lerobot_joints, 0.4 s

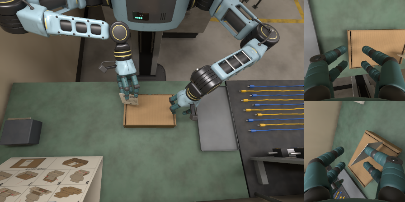R joints 112 46 -104 140 -124 79 76, 447 -94 232, 69 9 -71, -64 -38 -67, 40, tips 19 -28 131, 19 28 131, -19 28 131, -19 -28 131. L joints 87 40 -81 100 -92 87 -33, 503 115 184, 12 -14 -98, -5 -99 14, 30, tips 19 23 131, 19 -23 131, -19 -23 131, -19 23 131. Torso joints 719. Base. Camera 667 -48 795, -31 7 -95, 4 100 6
{"right_j1.pos": 111.7, "right_j2.pos": 46.0, "right_j3.pos": -104.1, "right_j4.pos": 139.9, "right_j5.pos": -124.3, "right_j6.pos": 78.6, "right_j7.pos": 75.6, "right_grip.pos": 36, "right_thumb_x.pos": 18.9, "right_thumb_y.pos": -27.8, "right_thumb_z.pos": 130.9, "right_index_x.pos": 18.6, "right_index_y.pos": 28.2, "right_index_z.pos": 130.7, "right_middle_x.pos": -18.6, "right_middle_y.pos": 27.9, "right_middle_z.pos": 131.0, "right_ring_x.pos": -18.6, "right_ring_y.pos": -28.1, "right_ring_z.pos": 131.1, "left_j1.pos": 87.5, "left_j2.pos": 40.3, "left_j3.pos": -80.9, "left_j4.pos": 100.1, "left_j5.pos": -92.3, "left_j6.pos": 87.1, "left_j7.pos": -33.0, "left_grip.pos": 26, "left_thumb_x.pos": 18.6, "left_thumb_y.pos": 22.9, "left_thumb_z.pos": 130.9, "left_index_x.pos": 18.6, "left_index_y.pos": -22.8, "left_index_z.pos": 131.3, "left_middle_x.pos": -18.6, "left_middle_y.pos": -22.6, "left_middle_z.pos": 131.2, "left_ring_x.pos": -18.6, "left_ring_y.pos": 22.8, "left_ring_z.pos": 131.0, "t1.pos": 718.9, "forward.pos": 0.0, "left.pos": 0.0, "turn_left.pos": 0.0}

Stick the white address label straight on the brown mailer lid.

{"right_j1.pos": 103.9, "right_j2.pos": 30.5, "right_j3.pos": -114.6, "right_j4.pos": 137.3, "right_j5.pos": -159.3, "right_j6.pos": 82.6, "right_j7.pos": 84.0, "right_grip.pos": 35, "right_thumb_x.pos": 18.9, "right_thumb_y.pos": -27.8, "right_thumb_z.pos": 130.9, "right_index_x.pos": 18.6, "right_index_y.pos": 28.4, "right_index_z.pos": 130.6, "right_middle_x.pos": -18.6, "right_middle_y.pos": 27.9, "right_middle_z.pos": 131.0, "right_ring_x.pos": -18.6, "right_ring_y.pos": -28.5, "right_ring_z.pos": 131.0, "left_j1.pos": 86.9, "left_j2.pos": 38.2, "left_j3.pos": -82.0, "left_j4.pos": 99.0, "left_j5.pos": -94.5, "left_j6.pos": 85.9, "left_j7.pos": -31.5, "left_grip.pos": 27, "left_thumb_x.pos": 18.6, "left_thumb_y.pos": 23.3, "left_thumb_z.pos": 131.8, "left_index_x.pos": 18.6, "left_index_y.pos": -23.3, "left_index_z.pos": 131.4, "left_middle_x.pos": -18.6, "left_middle_y.pos": -23.1, "left_middle_z.pos": 131.3, "left_ring_x.pos": -18.6, "left_ring_y.pos": 22.8, "left_ring_z.pos": 131.5, "t1.pos": 718.8, "forward.pos": 0.0, "left.pos": 0.0, "turn_left.pos": 0.0}
